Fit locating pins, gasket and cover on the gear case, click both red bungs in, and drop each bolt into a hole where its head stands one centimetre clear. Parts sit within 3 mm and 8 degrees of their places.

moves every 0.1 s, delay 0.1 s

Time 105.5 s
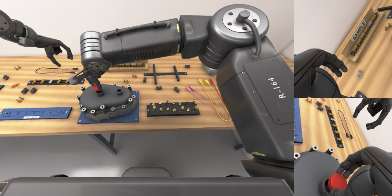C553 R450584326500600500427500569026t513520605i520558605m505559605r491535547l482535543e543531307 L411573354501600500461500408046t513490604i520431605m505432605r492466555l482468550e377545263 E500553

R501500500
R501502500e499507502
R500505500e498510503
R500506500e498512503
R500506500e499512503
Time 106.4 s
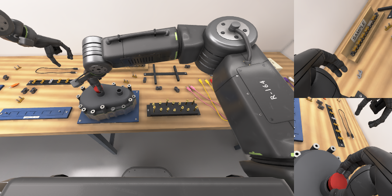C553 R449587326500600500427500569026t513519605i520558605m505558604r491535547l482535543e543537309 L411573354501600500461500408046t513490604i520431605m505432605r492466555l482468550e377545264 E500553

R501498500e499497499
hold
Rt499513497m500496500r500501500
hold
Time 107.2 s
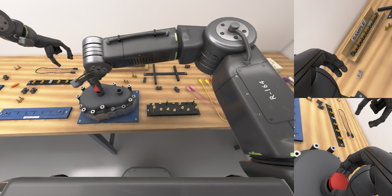C553 R450586326500600500427500569027t511520605i520558605m505559605r491536547l482535543e543536309 L411573354501600500461500408046t513490604i520431605m505432605r492466555l482468550e377545263 E500553

Rt500499500i500501500m500501500
Rt500499500i500502500m500502500
Rt500498500i500503500m500503500
Rt500497500i500503500m500503500
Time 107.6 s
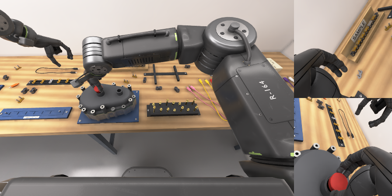C553 R450586326500600500427500569031t512517605i520560605m505561606r491536547l482535543e543536309 L411573354501600500461500408046t513490604i520431605m505432605r492466555l482468550e377544263 E500553

Rt500494500i500506500m500505500r500498502l500499503
Rt501496500m500503500r500497503
Ri499503500r500500504l501498505
Rr500500503l500499503
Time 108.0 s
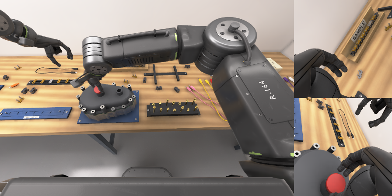C553 R450586326500600500427500569041t512513605i520566606m505566606r491534549l481534545e543536309 L411573354501600500461500408046t513490604i520431605m505432605r492466555l482468550e377544263 E500553

R502498499r500500502l500500502
R502496499r500500502l500500501e500505501
R501492499r500500502l501500501e500504501
R501487499l501500501e499501500
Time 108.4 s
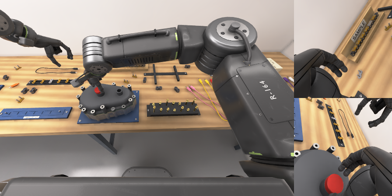C553 R450586326500600500427500569041t513512605i520566606m505566606r492534553l481533548e543537309 L411573354501600500461500408046t513490604i520431605m505432605r492466555l482468550e377544264 E500553

R501484499r500500502l500500501
R501484498l500500501
R501488498
Rr500500501
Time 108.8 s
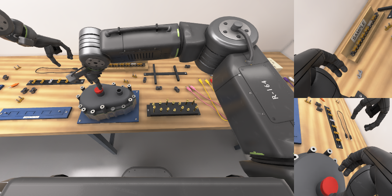C553 R450581326500600500427500569041t513512605i520566606m505566606r492534555l482533549e543535309 L411573354501600500461500408046t513490604i520431605m505432605r492466555l482468550e377544263 E500553

hold
hold
hold
B503495500
B507486501
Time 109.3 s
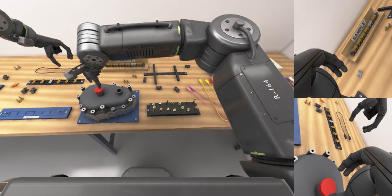C553 R450580326500600500427500569041t513512605i520566606m505566606r492534555l482533550e544535309 L411573354501600500461500408046t513490604i520431605m505432605r492466555l482468550e378544264 E500553

B512476502
B516467503
B521459503
B524452503
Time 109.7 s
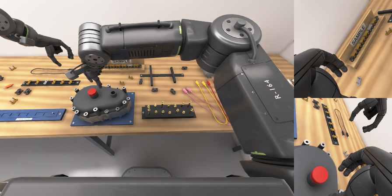C553 R451580326500600500428500569041t513512605i520566606m505566606r492534555l482533550e547535310 L412573354501600500461500408046t513490604i520431605m505432605r492466555l482468550e381544266 E500553

B527447504
R501499499 B529444504
B530442504
B529441504
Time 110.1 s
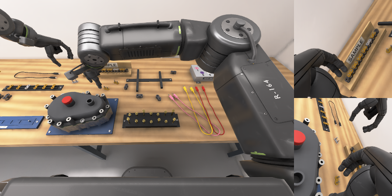C553 R450580326500600500427500569041t513512605i520566606m505566606r492534555l482533550e547535310 L411573354501600500461500408046t513490604i520431605m505432605r492466555l482468550e381544265 E500553

B529443505
B527446504
B525451503
B521457503
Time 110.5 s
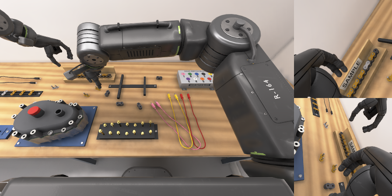C553 R449580326500600500427500569041t513512605i520566606m505566606r492534555l482533550e545535310 L411573353501600500461500408046t513490604i520431605m505432605r492466555l482468550e379544264 E500553

B518465503
B513474502
B508484501
B503493500
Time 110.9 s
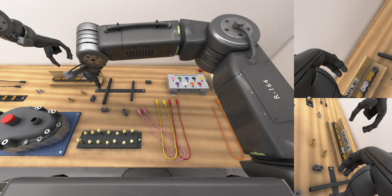C553 R449580326500600499427500569041t513512605i520566606m505566606r492534555l482533550e542534308 L410573353500600500461500408046t513490604i520431605m505432605r492466555l482468550e376544263 E500553

hold
hold
hold
hold
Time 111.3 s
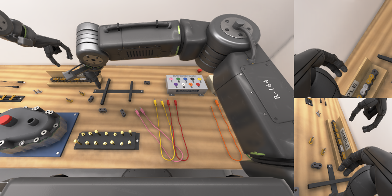C553 R450580326500600500427500569041t513512605i520566606m505566606r492534555l482533550e544535309 L411573353501600500461500408046t513490604i520431605m505432605r492466555l482468550e378545264 E500553

hold
hold
hold
hold
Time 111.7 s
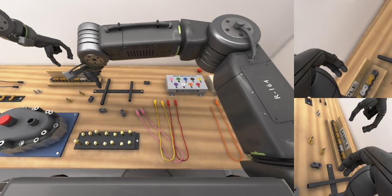C553 R450580326500600500427500569041t513512605i520566606m505566606r492534555l482533550e543535308 L411573354501600500461500408046t513490604i520431605m505432605r492466555l482468550e377544263 E500553

hold
hold
R505499501500504500500t500501500i500499500
R510499503500509500500
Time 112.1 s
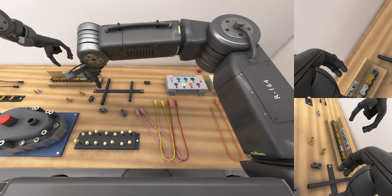C553 R450580326500600500428500569041t513512605i520566606m505566606r492534555l482533550e543534309 L411573354501600500461500408046t513490604i520431605m505432605r492466555l482468550e377544263 E500553

R521498507500515500500
R531498512500519500500
R542498518500521500500e525486498
R549499521500520500500e531481495
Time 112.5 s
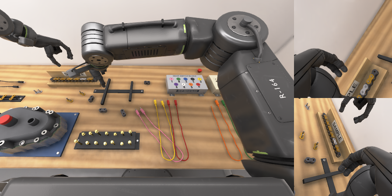C553 R457579329500600499442500581040t513513605i520565606m505566606r492534555l482533550e550532308 L411573354501600500461500408046t513490604i520431605m505432605r492466555l482468550e377544264 E500553

R555500524501518500500e537485495
R559501525500517500500e540493495
R562501527500517499500e540495494
R564502528500516499500e540490490
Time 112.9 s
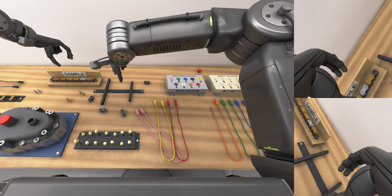C553 R477580338499600500461500592040t513513605i520565606m505566606r492534555l482533550e564528306 L411573354501600500461500408046t513490604i520431605m505432605r492466555l482468550e377544264 E500553

R564502528500515499500e540492488
R565503528500515500500e540498488
R565504528500514500500
R566505528500514499500
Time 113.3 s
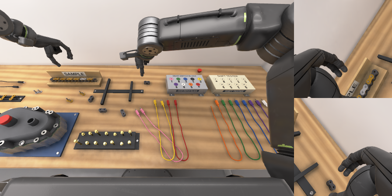C553 R499581349499600500480500598040t513513605i520565606m505566606r492534555l482533550e579526302 L411573354501600500461500408046t513490604i520431605m505432605r492466555l482468550e377544263 E500553

R566506528500514499500
R565506528500514499500e531509488
R565507528500514500500e528508488
R565508528501514500500e525508488
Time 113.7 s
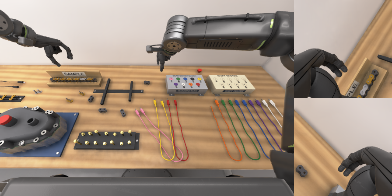C553 R522583359500600499496501600040t513513605i520565606m505566606r492534555l482533550e591530297 L411573354501600500461500408046t513490604i520431605m505432605r492466555l482468550e377544263 E500553

R565510528501514499500
R564511528500514499500
R562512528500514499500
R560513526500515500500
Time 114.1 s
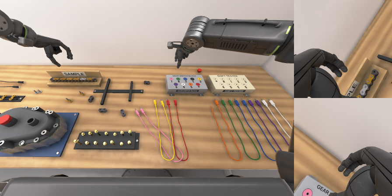C553 R545587370500600499514501599040t513513605i520565606m505566606r492534555l482533550e598534294 L411573354501600500461500408046t513490604i520431605m505432605r492466555l482468550e377545263 E500553

R557514525501515500500
R554516523501515499500
R550518521501515499500
R546520520501515499500
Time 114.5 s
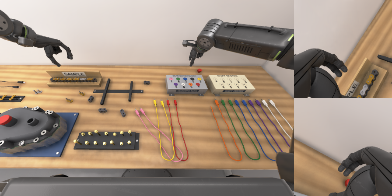C553 R565592379500600500531501595040t513513605i520565606m505566606r492534555l482533550e600539294 L411573353501600500461500408046t513490604i520431605m505432605r492466555l482468550e377545263 E500553

R540522518501516500500
R535525515501516500500
R528527511500516499500
R521527508500515499500
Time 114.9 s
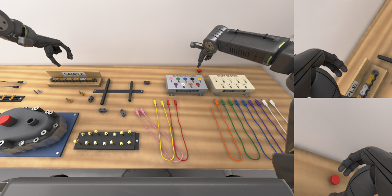C553 R579601385499600500549500587040t513513605i520565606m505566606r492534555l482533550e599545296 L411573353501600500461500408046t513490604i520431605m505432605r492466555l482468550e377544263 E500553

R513522506500512499500e487509509
R507515503501509500500
R503508501
hold
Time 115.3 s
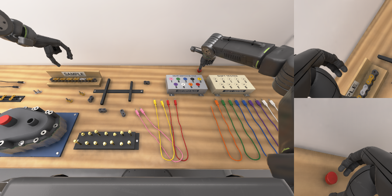C553 R584608387500600500561500579040t513513605i520565606m505566606r492534555l482533550e596547298 L411573353501600500461500408046t513490604i520431605m505432605r492466555l482468550e377544263 E500553

hold
hold
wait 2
R499499498
hold
